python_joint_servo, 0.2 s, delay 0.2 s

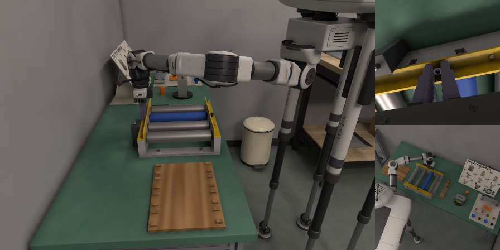R joints -23 103 97 86 77 84 -49, 783 -187 99, 0 0 -100, -21 -98 0, 12. Torso joints 596. Base. Camera 846 779 553, -22 -86 -47, -97 25 -1
arm.servo_j([-0.410, 1.794, 1.697, 1.496, 1.341, 1.467, -0.847])
arm.gripper.move(0.012)
torso.move(0.596)
base.move(0.000, 0.000, 0.000)

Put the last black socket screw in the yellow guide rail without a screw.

arm.servo_j([-0.410, 1.792, 1.699, 1.498, 1.343, 1.464, -0.849])
arm.gripper.move(0.026)
